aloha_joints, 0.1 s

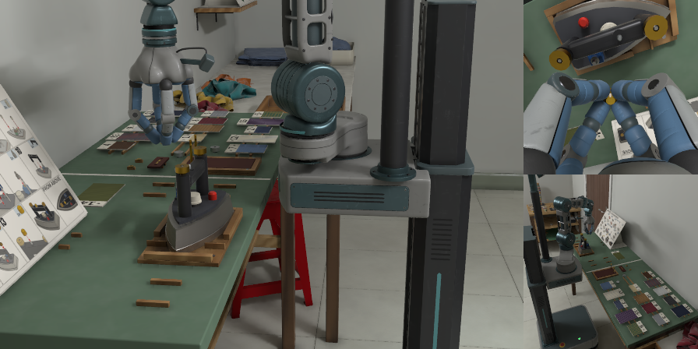R joints -73 40 -7 116 1 71 7, 351 313 188, 1 0 -100, 90 43 1, 10, tips 0 -15 157, 14 0 157, 0 15 157, -15 0 157. Torso joints 581. Base. Camera -12 1470 493, 15 -94 -31, -99 -15 -2
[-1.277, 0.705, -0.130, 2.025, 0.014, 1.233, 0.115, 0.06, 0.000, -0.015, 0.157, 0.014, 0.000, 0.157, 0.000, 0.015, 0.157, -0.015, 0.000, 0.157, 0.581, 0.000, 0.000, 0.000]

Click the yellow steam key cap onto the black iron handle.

[-1.349, 0.683, -0.163, 2.016, -0.003, 1.287, 0.006, 0.00, 0.000, -0.005, 0.152, -0.002, 0.000, 0.148, 0.000, -0.001, 0.148, 0.000, 0.000, 0.148, 0.581, 0.000, 0.000, 0.000]
